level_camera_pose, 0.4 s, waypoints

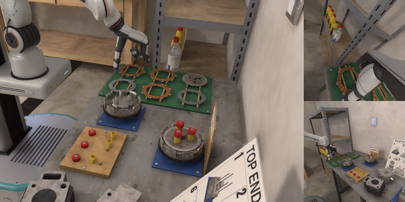R -57 518 1067, 0 100 0, 87 0 49, 92, tips 22 -11 176, 22 144 178, 9 62 105, -14 57 93, -30 55 84. Camera 1374, 3 56 83, 100 -5 0
R486629517500600500587500549092t500500500i500500500m500500500r500500500l500500500

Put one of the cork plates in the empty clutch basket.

R486638517502600500587499549092t500501501
